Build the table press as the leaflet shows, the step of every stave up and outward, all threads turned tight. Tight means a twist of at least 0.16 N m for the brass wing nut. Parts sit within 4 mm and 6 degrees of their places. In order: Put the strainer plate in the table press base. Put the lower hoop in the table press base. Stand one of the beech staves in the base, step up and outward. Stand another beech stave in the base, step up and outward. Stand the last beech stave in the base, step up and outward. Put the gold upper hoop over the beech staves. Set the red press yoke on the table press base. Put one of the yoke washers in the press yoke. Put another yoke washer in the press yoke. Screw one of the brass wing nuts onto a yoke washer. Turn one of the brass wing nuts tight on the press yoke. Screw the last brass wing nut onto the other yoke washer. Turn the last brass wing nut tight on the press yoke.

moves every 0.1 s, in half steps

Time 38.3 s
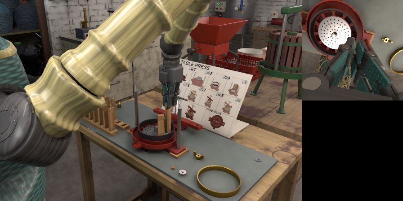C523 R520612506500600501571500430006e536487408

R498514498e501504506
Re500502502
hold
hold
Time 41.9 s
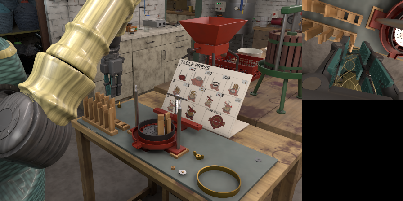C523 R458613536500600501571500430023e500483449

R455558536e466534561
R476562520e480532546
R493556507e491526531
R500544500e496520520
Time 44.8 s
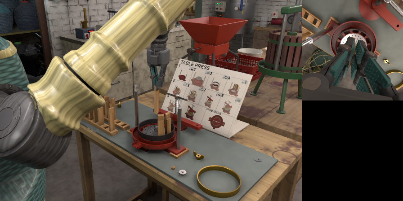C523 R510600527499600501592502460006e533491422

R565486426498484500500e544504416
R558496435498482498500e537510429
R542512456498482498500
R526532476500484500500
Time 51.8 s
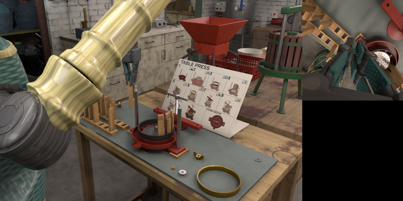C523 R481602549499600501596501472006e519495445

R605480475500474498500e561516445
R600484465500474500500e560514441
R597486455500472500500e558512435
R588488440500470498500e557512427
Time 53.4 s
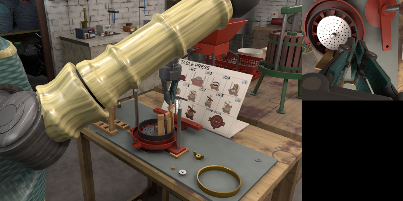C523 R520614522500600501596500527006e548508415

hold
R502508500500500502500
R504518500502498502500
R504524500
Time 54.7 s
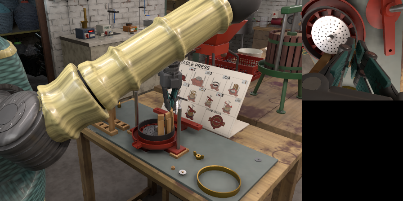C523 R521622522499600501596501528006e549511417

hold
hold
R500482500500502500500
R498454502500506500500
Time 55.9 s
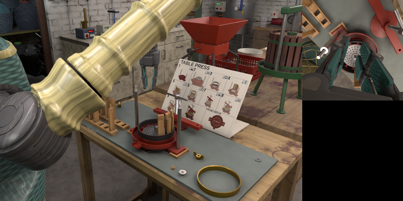C523 R497604541499600501599501485023e531499435

R406506558500526500500e433490574
R404510558500524500500e431494572
R405512556502526500500e429498570
R405516554502526500500e428502566
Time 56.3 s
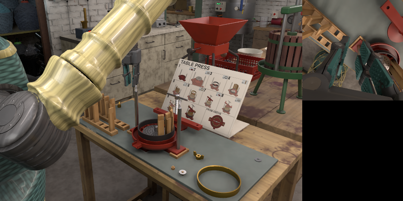C523 R476606553499600501594501466023e515497451

R405522552500528500500e426506566
R407528550500530500500e424512565
R415540546502534500500e428516562
R430554538502536500500e435522556
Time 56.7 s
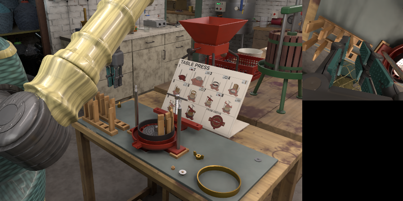C523 R458611563500600500585500448023e498500466

R453562526500532500500e450526546
R479564514500524500500e471526531
R494556503502514500500e488522521
R500542500
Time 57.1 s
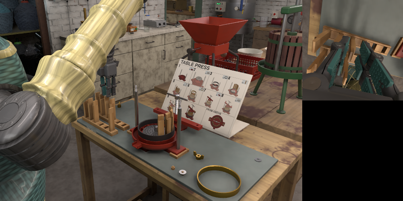C523 R449626568500600500572500430023e490506474

R500524498
hold
hold
hold
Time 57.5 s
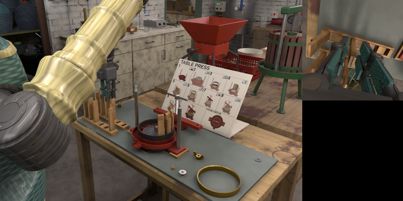C523 R449629568500600501572501430023e490507475

R500500500500500500477
R500500500
hold
hold
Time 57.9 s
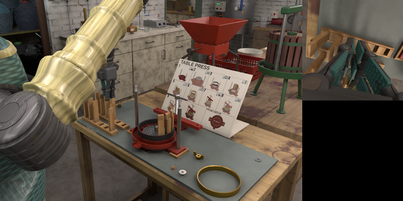C523 R449629568500600501572501430006e490507475

hold
hold
R500478500
R502456500500498500500
R510452503500484500500
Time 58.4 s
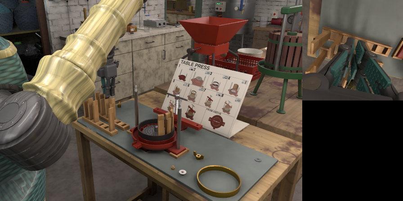C523 R449625568500600501572501431006e490504473

R519464508500470500500
R539472516500464500500e543516488
R556472519500462500500
R573470517500462500500
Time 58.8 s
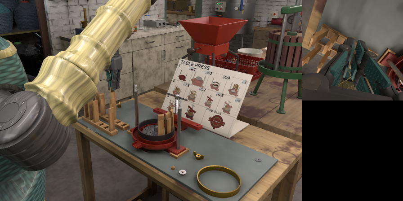C523 R455618570500600501585501448006e498506470

R583468512500462500500
R590470502500462500500
R597468495500462500500e563514466
R596468483500462500500e566512458
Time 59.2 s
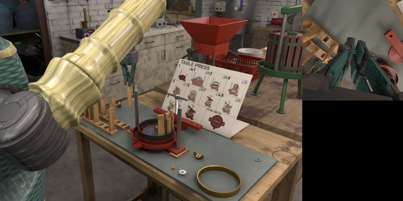C523 R477610572499600501598501479006e511509464

R595470471500462500500e565504450
R590470458500462500500e566498442
R585470448500462498500e564494434
R576472435500462498500e561492427
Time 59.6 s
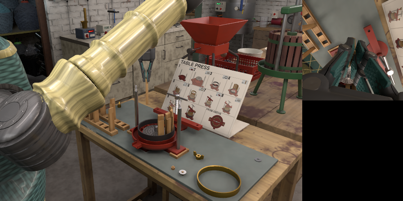C523 R497604563499600502600500507006e526509451

R567474426500460500500e561492421
R555478421498462500500e558492419
R546482416498462500500e554494419
R534488415498462500500e548496418
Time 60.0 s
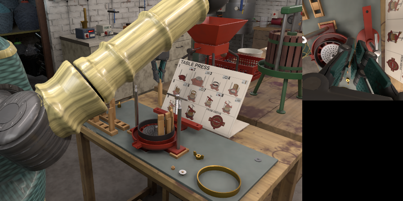C523 R510599546500600502593500536006e539507433

R526492418498462500500e543500424
R517500429498462500500
R507508442498462500500
R502520460498466500500
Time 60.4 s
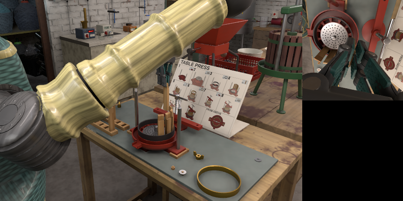C523 R514599532499600501581500559006e547508419

R498528478500472500500
R499548492500484500500e514526503
R498562498e511530513
R500554500e507524513
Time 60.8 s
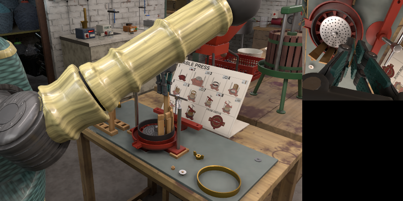C523 R515609527499600501570500572006e550513418

R500534500
R498514500
hold
hold
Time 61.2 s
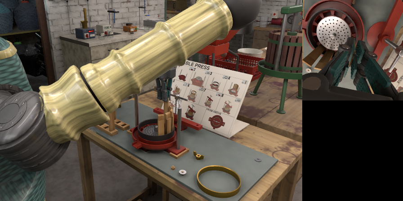C523 R515614527499600501570500571006e550515419

hold
R502508500500500502500
R502518502498498502500
R502524502
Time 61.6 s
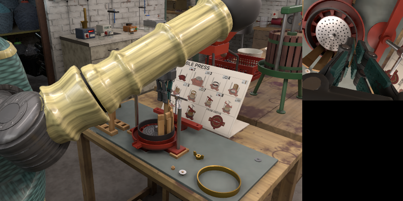C523 R515616528499600500569501572006e551516420

R500524502500500500500
R498524500
R498522498
R500514500
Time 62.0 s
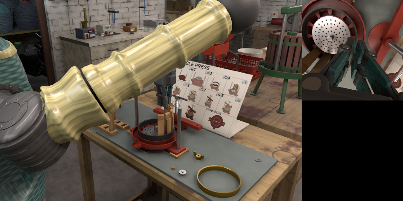C523 R515622528499600501569500572006e551518422

hold
hold
hold
R498500500500500500517
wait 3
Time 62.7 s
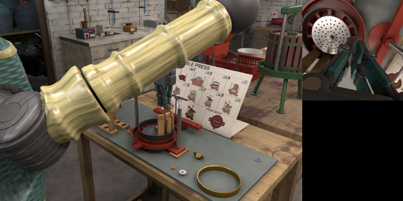C523 R515622528499600501569501572006e551518422

hold
hold
R500500500
hold
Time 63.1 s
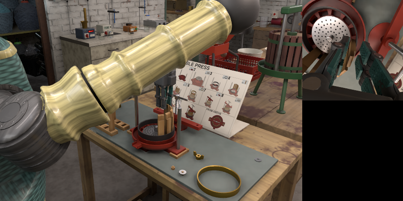C523 R515622528499600500569501572023e551518422

R500488500e505502494
R500470500
R498464502500506500500
R494474503500518500500
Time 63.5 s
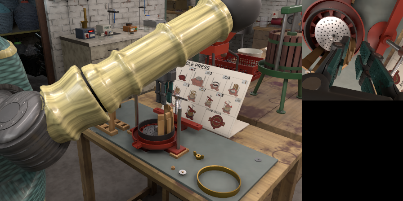C523 R515616528499600501572501569023e551516421

R487484511500528500500
R478490520500534500500
R469492531500536500500e475488536
R460494543500536500500e470492547
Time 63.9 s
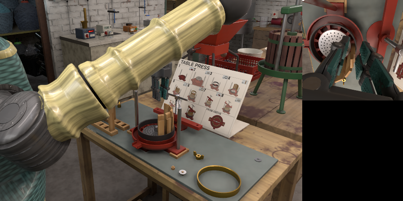C523 R510614533498600501587501549023e546513425

R451498554500536500500e460490561
R446498563500536500500e451488570
R437500571500536500500e445492575
R431502576500538500500e438496581
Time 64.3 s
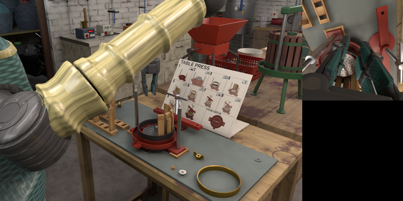C523 R497614547498600501597501523023e536510440

R429502578500536498500e434500580
R425502577500536498500e431502578
R419504573500536500500e427502576
R415504569502536500500e427504570
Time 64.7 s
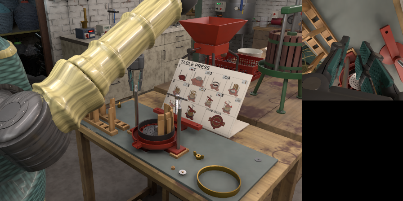C523 R480615564499600500600501495023e521511457

R414506562502536500500e426504564
R413508554502536500500e424502557
R414508542500536500500e427500550
R413508530500536500500e432498542
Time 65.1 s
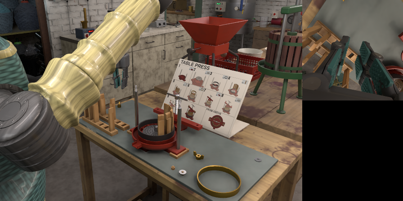C523 R461617575499600500595501468023e504512471

R418512519502538498500e437494532
R425514507502538500500
R436516498500536500500
R450518493500536500500
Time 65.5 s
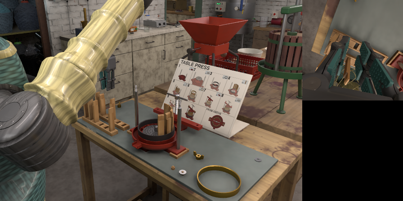C523 R447620576500600501584501445023e491510477

R465526491500532500500
R482534494500524500500
R494534497500514500500
R498532500e503516508
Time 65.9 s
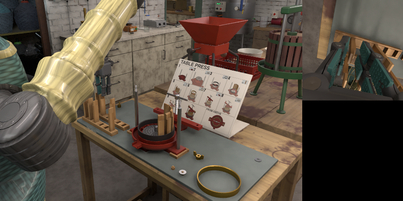C523 R442626575500600500572500430023e485510479

R500522498
R500510498
hold
R498498500500500500477
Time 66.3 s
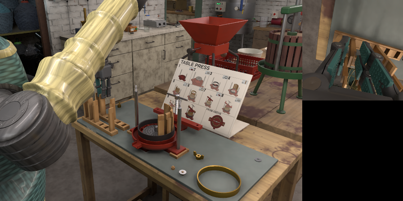C523 R442629575500600500572500430023e486512480

hold
hold
hold
hold
hold
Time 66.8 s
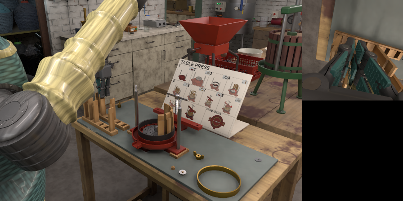C523 R442629575500600500572500430006e486512480

R500478500
R502460500500498500500
R502462498500488500500
R504478496500474500500
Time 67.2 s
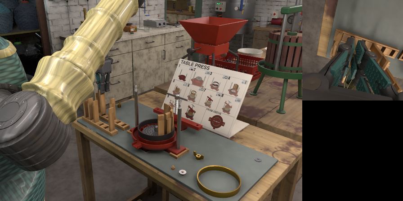C523 R442623575500600501576500435006e486509478

R512484497500466500500e529506489
R521484494500464500500
R529484491500464502500
R537482491500462502500
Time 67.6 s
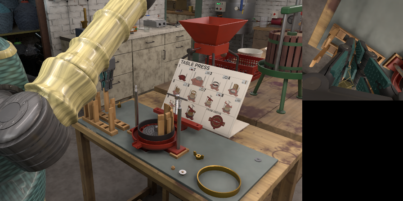C523 R447619573499600501591501458006e493510475

R547482492500462500500
R553480493500462500500
R561478492500462500500e553508475
R567476488500464500500e557510471
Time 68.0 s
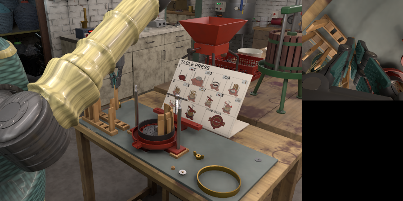C523 R458615572499600501599501483006e504511470

R573476489500464500500e555508469
R576476487500462498500e553506467
R576476485500462498500
R578476481500462500500
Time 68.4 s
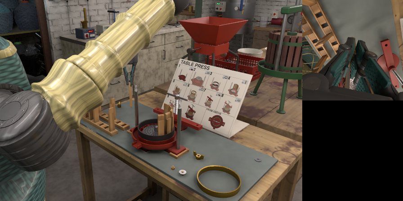C523 R477609568500600501599500515006e516512463

R576474477500462500500
R575474473498462500500e550506456
R569474468498464500500e550508454
R564478464500464500500e549504450
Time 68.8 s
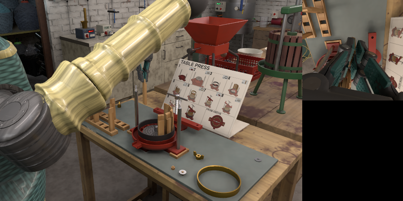C523 R493604562499600501590501543006e527513453

R560480457500462498500e547500446
R551480450500462500500e545500446
R543480448500462500500e543498444
R533484445500462500500e539498443
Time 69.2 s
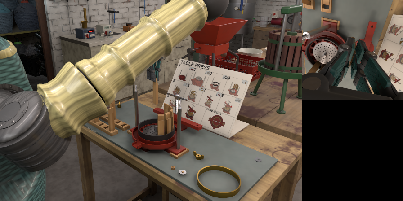C523 R504600551499600501574500567006e537513440

R524490440498462500500e537500445
R518492439498464500500e535502445
R510496439498464500500e533504447
R503498442500462500500
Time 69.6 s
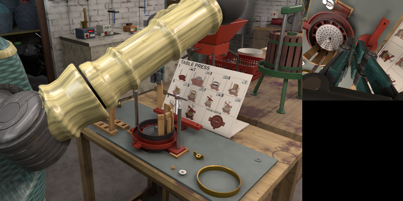C523 R507599538500600501552499585006e545513428

R499504450500462500500
R496508457498464500500
R494518473498468500500
R495528488500474500500
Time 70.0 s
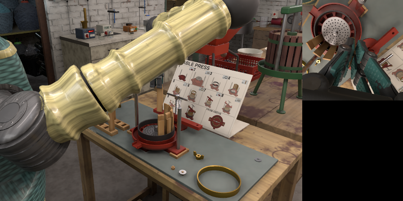C523 R507601530500600501528499596006e550514421

R499546494500486500500e512528505
R500558498e511532509
R500552500
R498536500500500500500
